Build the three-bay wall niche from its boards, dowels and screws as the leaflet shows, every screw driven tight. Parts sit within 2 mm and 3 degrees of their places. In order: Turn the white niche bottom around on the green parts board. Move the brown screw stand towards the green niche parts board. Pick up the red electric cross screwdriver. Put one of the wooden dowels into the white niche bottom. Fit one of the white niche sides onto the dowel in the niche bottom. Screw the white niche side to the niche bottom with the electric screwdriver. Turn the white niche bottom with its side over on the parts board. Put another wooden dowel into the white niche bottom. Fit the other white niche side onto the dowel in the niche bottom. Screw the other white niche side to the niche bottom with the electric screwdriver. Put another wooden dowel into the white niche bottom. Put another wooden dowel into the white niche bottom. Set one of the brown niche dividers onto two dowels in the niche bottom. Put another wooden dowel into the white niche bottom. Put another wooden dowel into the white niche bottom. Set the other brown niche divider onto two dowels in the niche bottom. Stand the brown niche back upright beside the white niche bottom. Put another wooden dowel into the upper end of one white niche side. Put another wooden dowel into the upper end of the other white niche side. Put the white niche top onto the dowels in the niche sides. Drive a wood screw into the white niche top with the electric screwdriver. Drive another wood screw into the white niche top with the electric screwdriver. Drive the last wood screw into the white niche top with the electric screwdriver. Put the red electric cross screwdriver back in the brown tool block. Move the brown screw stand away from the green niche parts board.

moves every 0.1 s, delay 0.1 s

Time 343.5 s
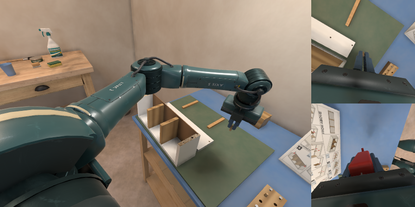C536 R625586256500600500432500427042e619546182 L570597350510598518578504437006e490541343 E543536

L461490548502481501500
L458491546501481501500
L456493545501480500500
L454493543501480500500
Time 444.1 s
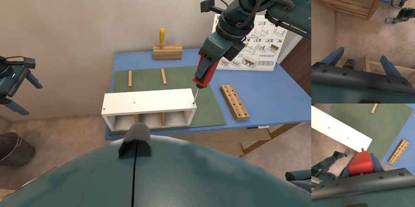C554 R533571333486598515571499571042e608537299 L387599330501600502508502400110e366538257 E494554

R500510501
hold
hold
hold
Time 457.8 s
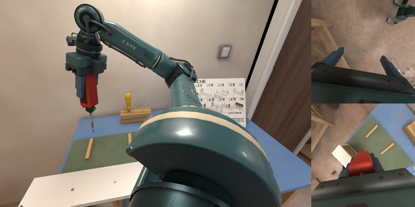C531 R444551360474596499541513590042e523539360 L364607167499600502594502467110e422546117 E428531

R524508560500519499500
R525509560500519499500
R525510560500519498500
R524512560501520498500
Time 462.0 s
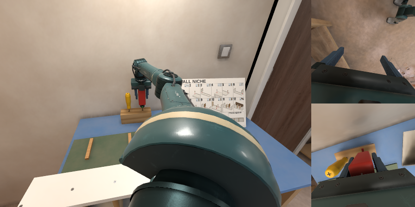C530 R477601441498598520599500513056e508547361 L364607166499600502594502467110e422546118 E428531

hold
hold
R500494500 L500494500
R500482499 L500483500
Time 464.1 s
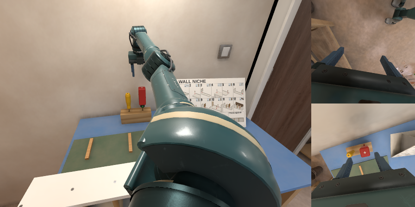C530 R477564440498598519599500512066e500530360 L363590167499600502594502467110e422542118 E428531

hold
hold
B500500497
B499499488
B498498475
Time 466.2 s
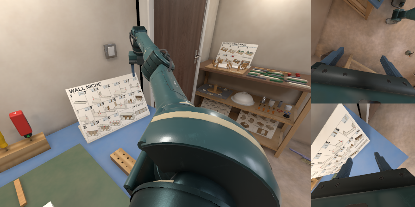C531 R477564440497598519599500512066e499530360 L363590167499600502594501467110e422542118 E428531

B500498483
B500497469
B499496457
B499496446
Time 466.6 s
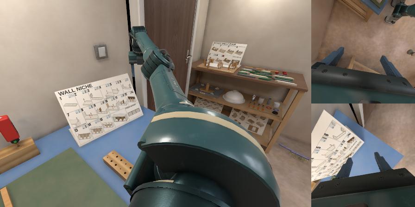C530 R477564440498598519599500512066e497530360 L363590167499600502594502467110e423542116 E428531

B499495438
B499494431
B499493426
B499493424
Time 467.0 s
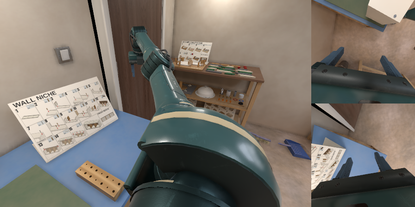C530 R477564440498598519599500512066e495530359 L363590167499600502594501467110e425542115 E428531

B499494423
B499494426
B499494432
B500494438
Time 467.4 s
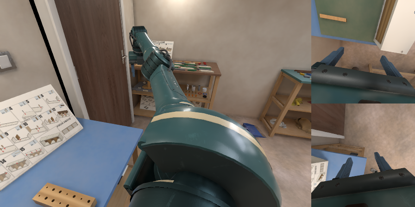C530 R477564440497598519599500512066e499530360 L363590167499600502594501467110e422542118 E428531

B500495447
B499496456
B499498468
B500499482
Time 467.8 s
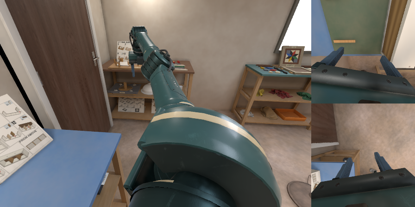C531 R477564440497598519599500512066e499530360 L363589167499600502594501467110e421542118 E428531

hold
hold
hold
hold
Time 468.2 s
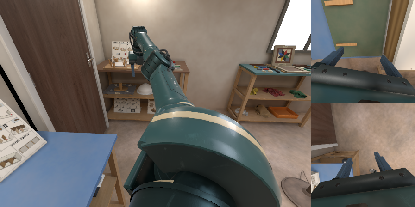C530 R477564440497598519599500512066e499530360 L363590167499600502594501467110e422542118 E428531

hold
hold
E503501
E518505
E544512
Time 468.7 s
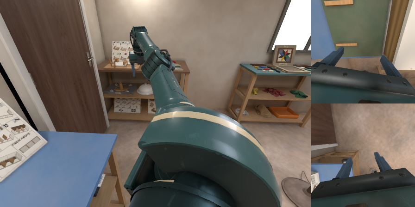C531 R478564440498598519599500512066e500530360 L363590168499600502594502466110e421542118 E428531

E575521
E605529
E630536
E648540
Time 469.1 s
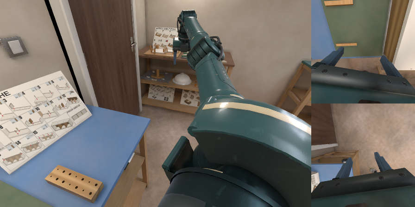C536 R548562436504598519598500479066e542528353 L351588215500600502578502438110e390540150 E447536

E658543
E658543
E650541
E632536
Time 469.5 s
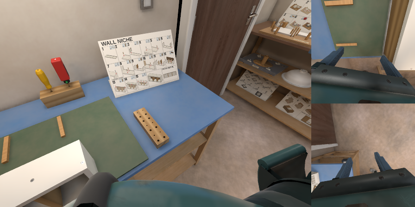C546 R666559361515598512563500423066e610524300 L374584311501600502523502403110e364536236 E486546

E607529
E575521
hold
hold
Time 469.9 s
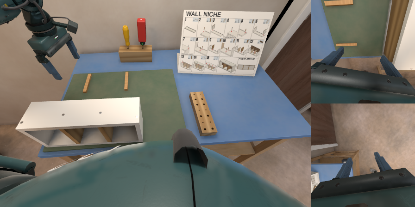C554 R706556274519598504522500402066e628522244 L423582360502600501476502403110e380534297 E512554

hold
hold
hold
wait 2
R490495505501507501510
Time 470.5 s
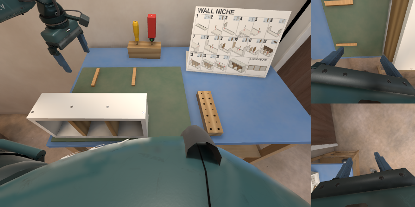C554 R707556269519598504520500402066e629522241 L426581361502600501474502403110e382534300 E514554

R478490510502514502500
R467492513503517503500
R459497517503517503500
R452502520503517503500
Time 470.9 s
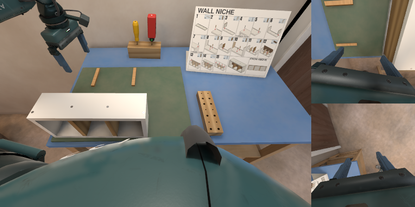C554 R694553275517598503497504400076e631528229 L426581362502600501474502403110e382534300 E514554

R447505523503517503500
R444507524502517504500
R443508525502517504500
R444509524502516504500
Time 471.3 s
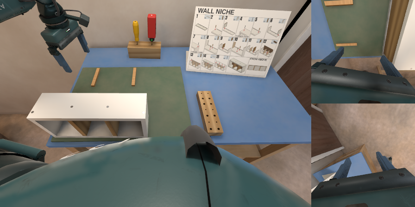C554 R674556284515599503475506403076e631531223 L426581362502600501474502403110e382534300 E514554

R443511524502516504500
R444513524502516503500
R444514525502515503500
R444514525501515503500
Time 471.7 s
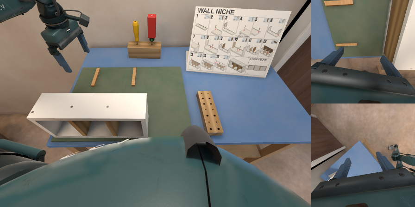C554 R650561294513599502453508412076e631533223 L426581362502600501474502403110e382534300 E514554

R444515525501515503500e500502519
R445516524501515503500e500502521
R445517524501515503500
R445518524501515503500
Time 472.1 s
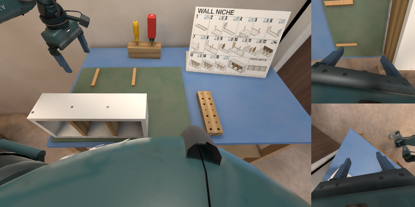C554 R624568306510600501432507427076e631535234 L426582361502600501474501403110e382534300 E514554

R446518524501515503500
R447520523501515503500
R447521523501515502500
R449522522501515502500
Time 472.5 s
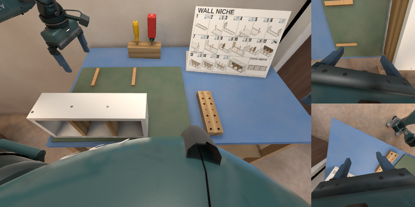C554 R601577316507600501417506444076e627539249 L426581362502600501474502403110e382534300 E514554

R449524522501515502500
R450526521501515502500e482512535
R450528522500516502500e480512534
R452531521500516503500
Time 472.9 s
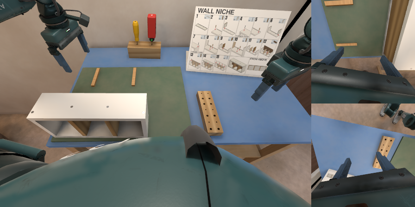C554 R579588325504600501407504464076e620544264 L426582362502600501474502403110e382534300 E514554

R454535520500516502500
R458538518501515502500
R462543516501515502500
R471544512500514502500
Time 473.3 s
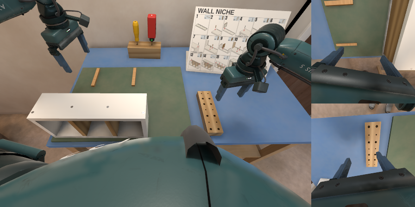C554 R560605333502600500401502487076e608553276 L426582361502600501474502403110e382534300 E514554

R483540507500512502500
R492529504501508501500
R498513501
hold
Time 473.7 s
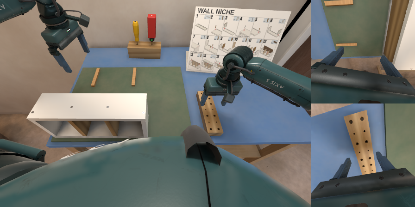C554 R555617335500600500400500499076e604559278 L426582361502600501474502403110e382534300 E514554

R501499500
hold
hold
R499510497498500500500
R498519493497500500500
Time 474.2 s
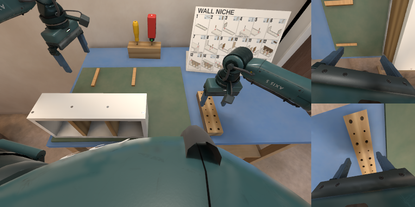C554 R556617335500600500400500499076e604559278 L426582362502600501474502403110e382534300 E514554

R497522492
R498520494498500500500
R499518496
R499514499
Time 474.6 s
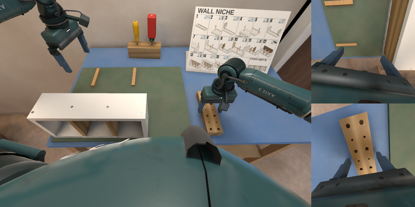C554 R555627332500600496400500499076e603564277 L426582361502600501474502403110e382534300 E514554

R500507500
hold
hold
R500500500
R500500500500500500460
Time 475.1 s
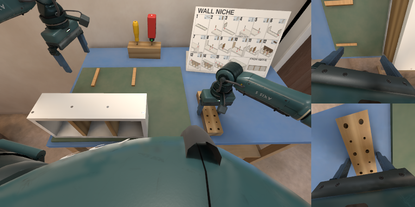C554 R555629332500600496400500499076e602565277 L426582361502600501474502403110e382534300 E514554

R500500500500500500460
R500500500500500500460
R500500500500500500460
R500500500500500500490
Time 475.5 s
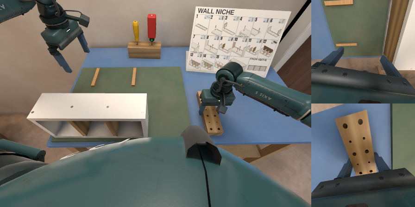C554 R555629332500600496400500499060e602565277 L426582361502600501474502403110e382534300 E514554

R500500500500500500490
R500500500500500500490
hold
R500499500
R500491500
R501481500500498500500
R507474500501491501500
R515473500501483501500
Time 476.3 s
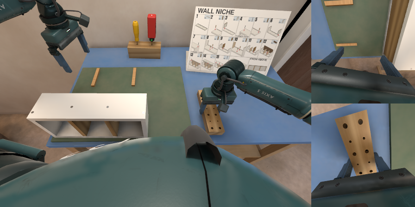C554 R555625332500600496400500498060e603563277 L426582361502600501474501403110e382534300 E514554

R530476499500475500500
R542481498500469500500
R551487497501467501500
R554491497501466501500
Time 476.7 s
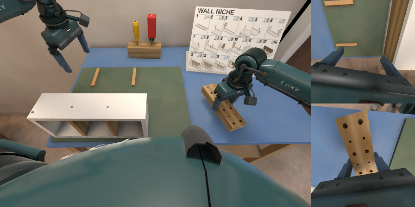C554 R567616331501600497407499463060e611556272 L426582361502600501474502403110e382534300 E514554

R557494498501466500500
R557497498501466500500
R557501497501466500500
R554505497501467500500
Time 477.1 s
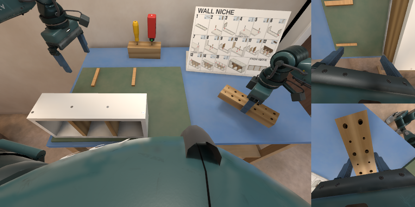C554 R594613330500600498442499419060e621551260 L426582361502600501474502403110e382534300 E514554

R551509497501467500500
R546513497501468500500
R533516498501472500500
R520517499501478499500
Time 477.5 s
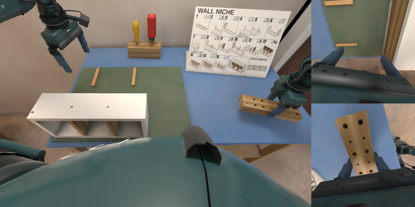C554 R613617329500600500480500402060e623550256 L426582361502600501474502403110e382534300 E514554

R508511500500488499500
hold
hold
hold
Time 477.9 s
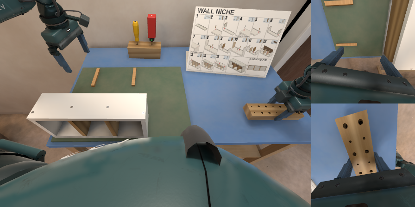C554 R618622329501600500501500400060e623552255 L426582361502600501474502403110e382534300 E514554

hold
hold
hold
R499498500
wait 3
R501507500
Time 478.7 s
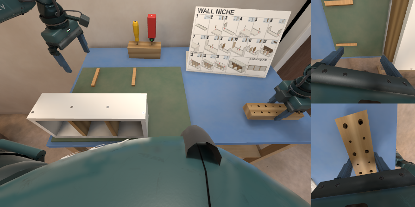C554 R618622329501600500501500400060e623552255 L426582361502600501474502403110e382534300 E514554

R501514500
R500516500500499500500
R500512500
R500509499
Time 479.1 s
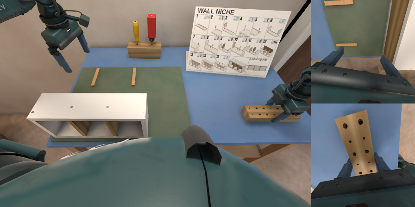C554 R618627329500600500501500400060e622554256 L426582361502600501474501403110e381534300 E514554

R500506500
hold
hold
R500504500500500501516
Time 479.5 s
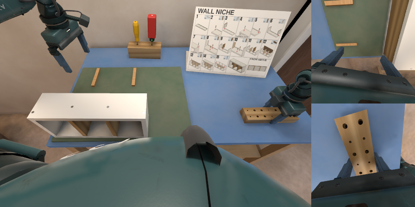C554 R618629329502600499501499400060e622555257 L426582362502600501474502403110e382534300 E514554

hold
hold
R500499500501500501500
R500498500
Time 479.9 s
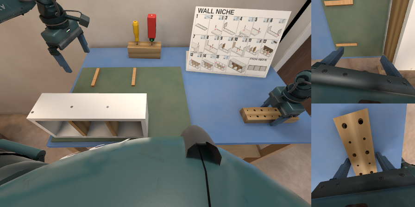C554 R618630329501600499501499400076e621555257 L426582361502600501474501403110e382534300 E514554

R500491500
R500483500
R500479500500500499500
R500480500
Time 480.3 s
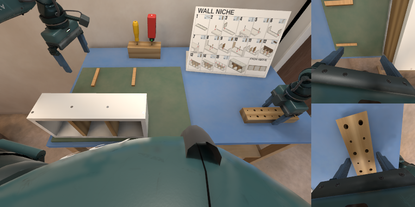C554 R618626329501600500501500400076e622553256 L426582361502600501474502403110e382534300 E514554

R500488500
hold
hold
hold
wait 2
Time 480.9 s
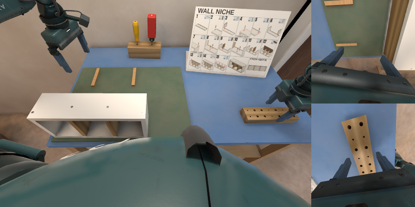C554 R618621329501600500501500400076e623551255 L426582361502600501474502403110e382534300 E514554

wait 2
R500490500
R500480500
R500472500
R500470500
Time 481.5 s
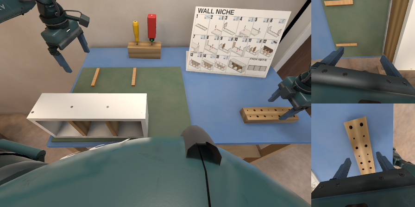C554 R618615329502600500501500400076e623550255 L426582362502600501474502403110e382534300 E514554

R500471500
R500475500
R500486500
hold
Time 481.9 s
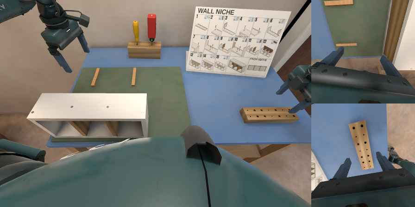C554 R618604329502600500501500400076e625545254 L426582362502600501474502403110e382534300 E514554

R500500500
hold
hold
hold
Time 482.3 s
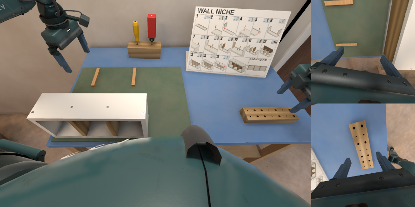C554 R618604329502600500501500400076e625545254 L426582362502600501474502403110e382534300 E514554

hold
hold
hold
hold
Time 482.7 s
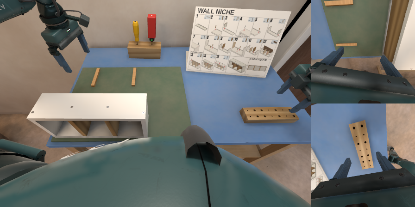C554 R618604329502600500501500400076e625545254 L426582361502600501474502403110e382534300 E514554

done
